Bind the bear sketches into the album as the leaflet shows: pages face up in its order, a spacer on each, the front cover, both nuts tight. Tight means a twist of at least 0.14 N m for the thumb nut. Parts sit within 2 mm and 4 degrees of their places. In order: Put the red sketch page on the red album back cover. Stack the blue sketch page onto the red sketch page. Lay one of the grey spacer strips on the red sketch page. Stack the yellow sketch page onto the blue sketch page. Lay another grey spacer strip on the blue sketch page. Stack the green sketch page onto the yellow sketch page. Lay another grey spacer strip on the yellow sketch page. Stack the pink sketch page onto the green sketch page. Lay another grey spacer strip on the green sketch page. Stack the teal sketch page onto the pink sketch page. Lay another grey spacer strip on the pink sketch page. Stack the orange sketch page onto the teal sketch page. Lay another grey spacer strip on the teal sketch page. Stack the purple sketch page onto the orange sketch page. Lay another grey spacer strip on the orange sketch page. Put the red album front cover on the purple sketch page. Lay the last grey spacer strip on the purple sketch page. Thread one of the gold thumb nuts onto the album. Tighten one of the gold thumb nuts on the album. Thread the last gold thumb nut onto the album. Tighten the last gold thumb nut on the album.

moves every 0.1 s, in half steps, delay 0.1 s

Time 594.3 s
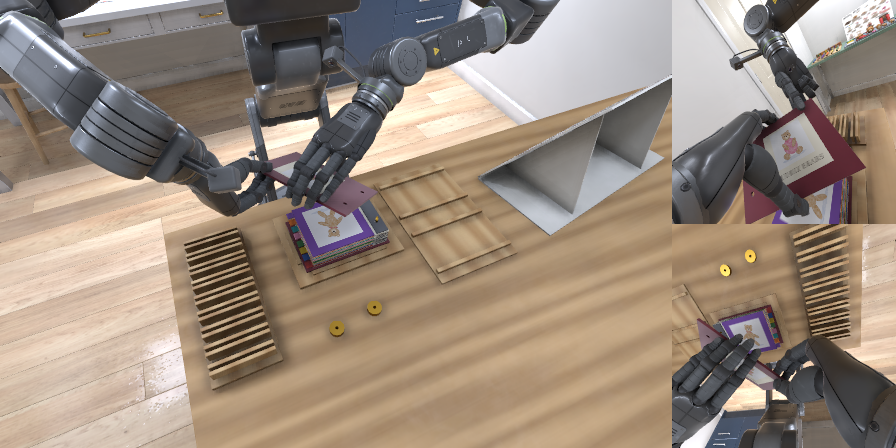C552 R468596352550534580482594471000t517538625i525554625m507553626r490543556l478542551e391546376 L488604355467590473547541579096t515520618i521383617m504375617r487384616l472391599e581566431

R483484480496498500500t500499500i501502500m500502500
R465474463488494500500t500498499m500502499
R456472471472484504500t500497499i501504499m500504499 L504502502503492498500
R454472491457474506500t499498500i499503500m500505500r500499502l500499501 L507510503508482497500
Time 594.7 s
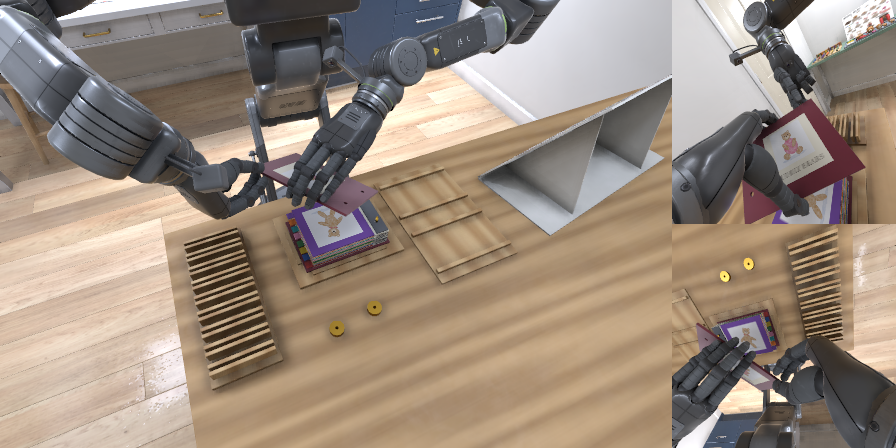C552 R463592347547539579482592465005t517536624i526556625m508555625r490543556l478542551e389543377 L488604355468591473546540579096t515520618i520383617m504375617r487384616l472391599e580567431

R458474508448468507500m499504500r500498506l501498505 L509518506513470499500
R459476514448468507500t499500500i498501501r500499504l500499503 L511522507517462497500
R460478515447468505500t499500500m499500500r501497504l501498504 L513528506521456496500e473524486
R459478514447468505500r500498504l501498503 L517532504523452495500
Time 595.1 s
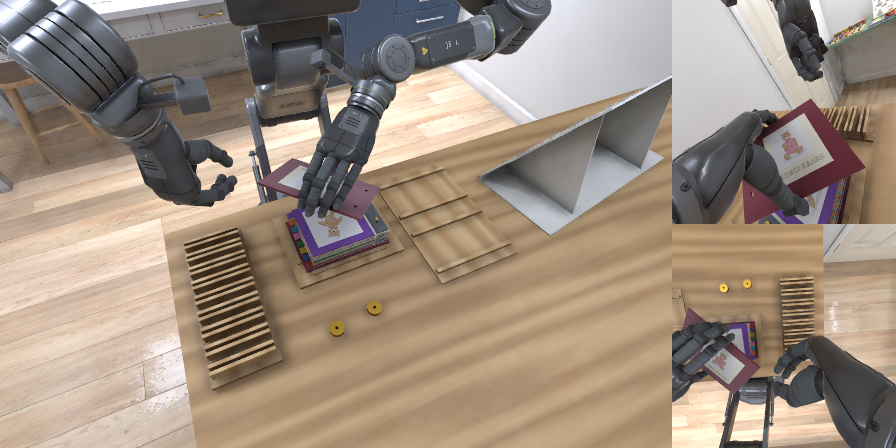C552 R452589348527569567490571430010t516534624i525559625m507560625r490541560l478540555e377537383 L490609356475594476527530591096t515520618i520383617m504375617r487384616l472391599e576573430

R460478515448468507500 L518532503525452494500
R458478517448468507500r500500502l500500502 L518532503525450494500
R460480518448468507500r500500502 L518532503525450494500
R460482518449468506500r500501502 L518532506523454495500
